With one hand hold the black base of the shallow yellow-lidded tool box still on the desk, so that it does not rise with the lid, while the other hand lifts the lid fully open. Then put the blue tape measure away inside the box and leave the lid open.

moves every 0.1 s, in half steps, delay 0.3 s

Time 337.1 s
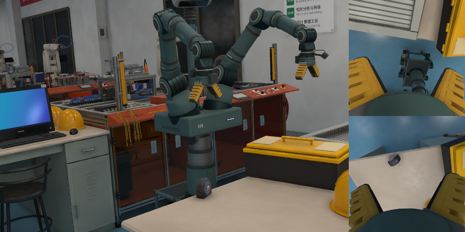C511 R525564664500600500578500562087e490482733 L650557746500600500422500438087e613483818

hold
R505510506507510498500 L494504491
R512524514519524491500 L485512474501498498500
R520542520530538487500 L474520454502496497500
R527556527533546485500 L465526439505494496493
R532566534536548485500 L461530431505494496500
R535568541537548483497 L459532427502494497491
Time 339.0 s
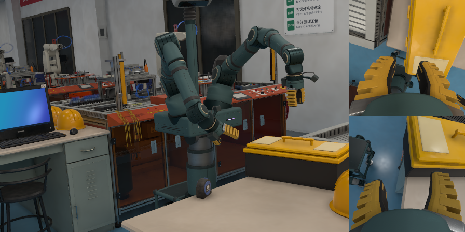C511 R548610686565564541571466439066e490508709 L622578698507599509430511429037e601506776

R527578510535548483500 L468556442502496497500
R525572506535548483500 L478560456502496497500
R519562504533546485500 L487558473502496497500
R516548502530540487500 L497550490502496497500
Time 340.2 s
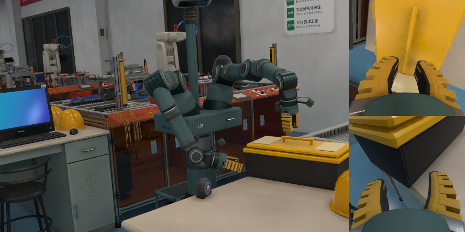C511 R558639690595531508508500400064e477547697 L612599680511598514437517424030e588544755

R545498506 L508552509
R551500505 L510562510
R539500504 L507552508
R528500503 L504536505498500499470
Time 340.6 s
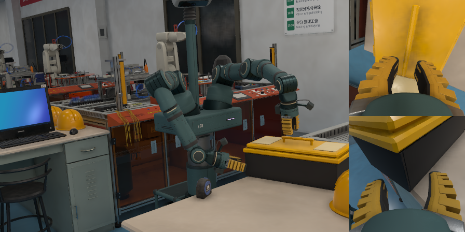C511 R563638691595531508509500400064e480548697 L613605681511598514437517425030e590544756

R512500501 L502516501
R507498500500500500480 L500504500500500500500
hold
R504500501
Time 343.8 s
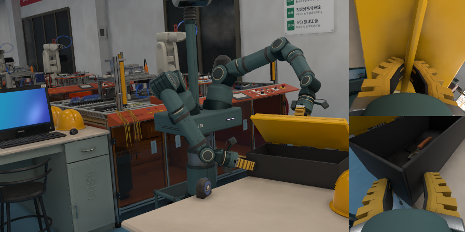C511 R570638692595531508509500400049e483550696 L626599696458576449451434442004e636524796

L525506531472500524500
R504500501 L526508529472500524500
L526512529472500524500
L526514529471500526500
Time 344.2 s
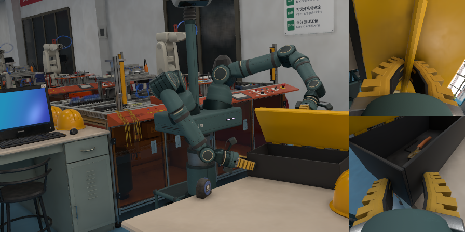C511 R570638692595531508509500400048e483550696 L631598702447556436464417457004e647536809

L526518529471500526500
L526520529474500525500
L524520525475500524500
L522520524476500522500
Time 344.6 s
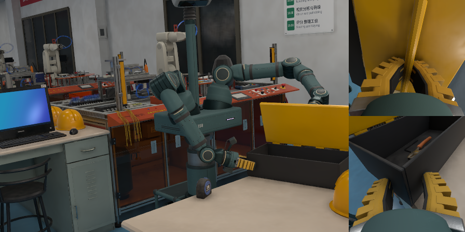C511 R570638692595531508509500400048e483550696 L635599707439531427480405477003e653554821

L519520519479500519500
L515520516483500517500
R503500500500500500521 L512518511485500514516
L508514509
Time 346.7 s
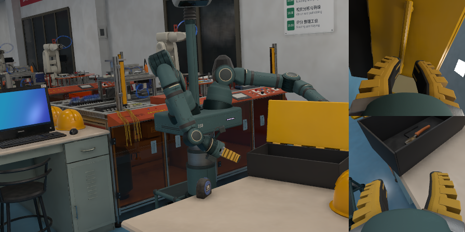C511 R550627680581556517528489405066e483526701 L648599726436507424496400495024e654570837

R436488418473470543500 L494462518519500484500
R436488418475470544500 L496472512515500486500
R436488418474470545500 L497484508510500493500
R437492421474470545500
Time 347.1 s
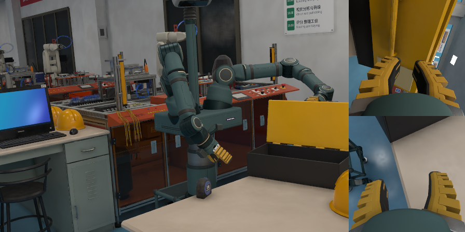C511 R535624662554582520554485417064e495518704 L647589731439528426483404478024e655546843

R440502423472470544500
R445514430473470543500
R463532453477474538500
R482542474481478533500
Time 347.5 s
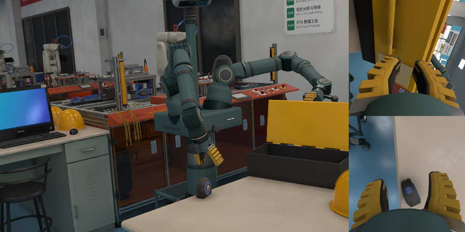C511 R521622646523597511573491433064e504519704 L646587732440533427480406474024e654541844

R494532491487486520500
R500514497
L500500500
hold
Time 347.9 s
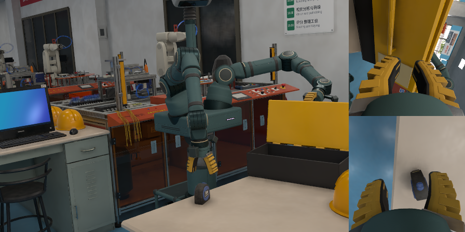C511 R516629640501600501584500445064e512524703 L647587732440533428480406474024e654541844

hold
R496502472498520499500
R490500440495540496500
R483500415494552495500
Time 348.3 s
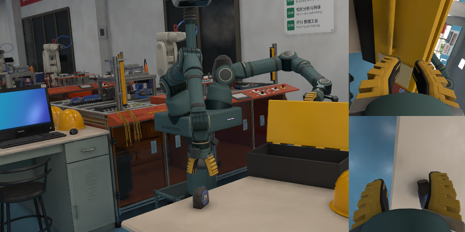C511 R516629640500600500584500446064e513524703 L647587732440533427480406474024e654541844

R483498405492556494500
R486498418492552494500
R489500437494544495500
R496500465495526496500
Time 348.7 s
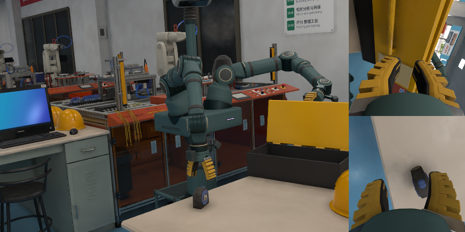C511 R514629625502600496561495421064e511537699 L647587732440533427480406474024e654541844

R500500487
R501500498498502499500
R500500500
hold
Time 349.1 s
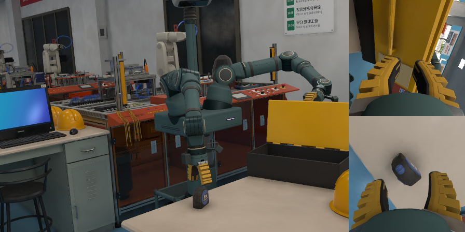C511 R512629616504600492544491411064e509546697 L647587732440533428480406474024e654541844

R500500500499496502500
R502500501498482506500
R502500504498464513500
R505500506496452519500
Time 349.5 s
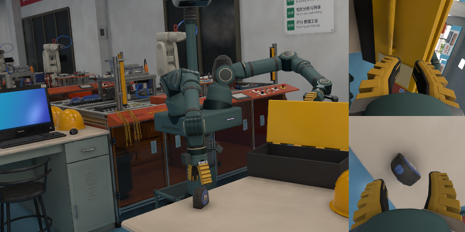C511 R512629616504600492544491411064e509546697 L647587732440533428480406474024e654541844

R505500506495446521500
R507500508496450519500
R502506504495458516500
R500532497497476510500
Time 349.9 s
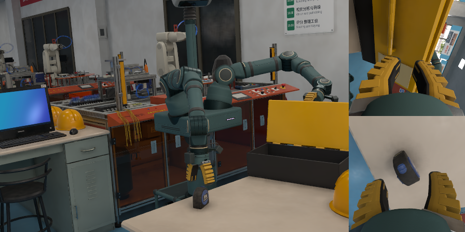C511 R513629617495599489570495428064e512543699 L647587732440533428480406474024e654541844

R493558492499490504460
R493566492500498500460
R496546492498500499460
R498524496500500500460
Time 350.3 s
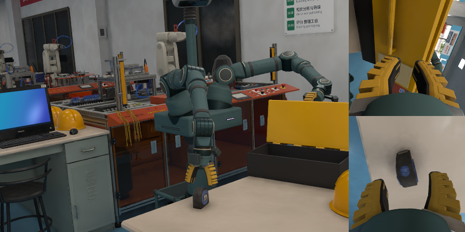C511 R513635617490598486583500444064e514547698 L647587732440533427480406474024e654541844

R500508497500500500460
hold
hold
hold
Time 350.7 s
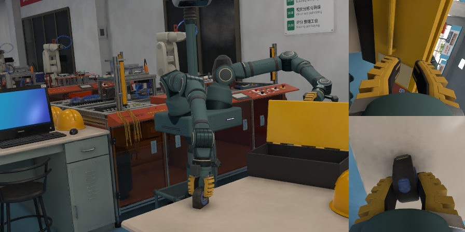C511 R513640616490598485583500444030e513553698 L647587733440533427480406474024e654541844

hold
R499480502
R500450503
R508414509500502500500
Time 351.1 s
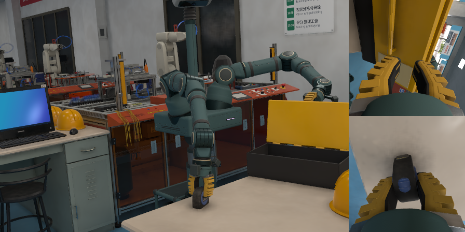C511 R513640616490598485583500444030e513553698 L647587732440533427480406474024e654541844

R522396524
R546404546500502500500
R567424564500504500500
R581448579e564412552
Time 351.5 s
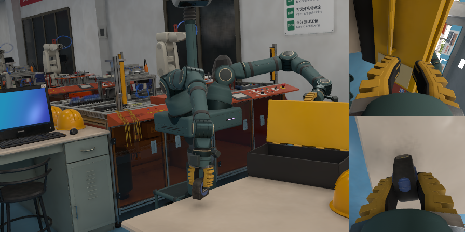C511 R514626618490598485582500443029e515538700 L647587732440533428480406474024e654541844

R588466590 L502500501
R590482594502502501500
R589486591502504501500
R592488591
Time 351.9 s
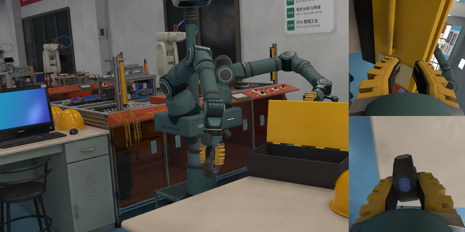C511 R527615631490598485582499442029e523523707 L647587732440533428480406474024e654541844

R589490591500502500500
R591490592500502500500
R589488591500504500500
R588488590
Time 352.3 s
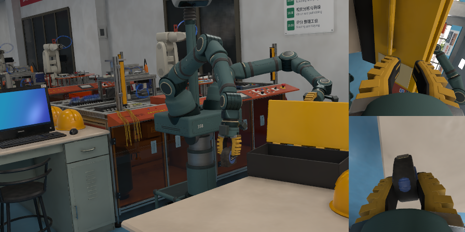C511 R545613649490598486581500441029e536512719 L647587732440533428480406474024e654541844

R591490592503502500500
R591490592503502500500
R589490591500504500500
R584490585
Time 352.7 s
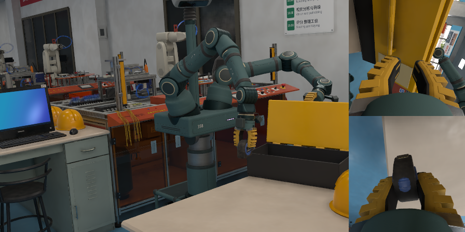C511 R566610670490598486579500439029e549505735 L647587732440533428480406474024e654541844

R575492577500502500500
R559492558
R546494546500502500500
R527496525500502500500
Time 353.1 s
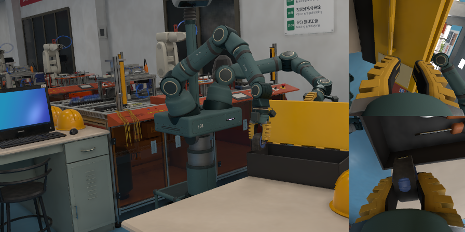C511 R583609688489598486578500437029e558504749 L647587732440533428480406474024e654541844

R508498509
hold
hold
R500530500
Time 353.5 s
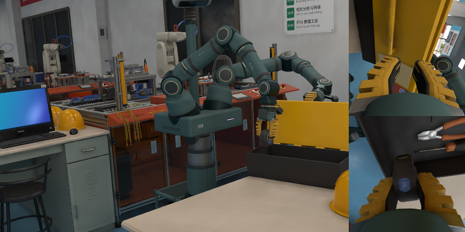C511 R589608694489598486577500437029e561504754 L647587732440533427480406474024e654541844

R500562500
R500588500
R500590500
R500594503
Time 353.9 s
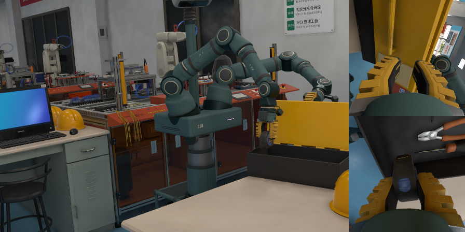C511 R589612694489598486577500437029e561505753 L647587733440533427479406474024e654541844

R500590500
R500570500
R500540500500500500521
R499516502
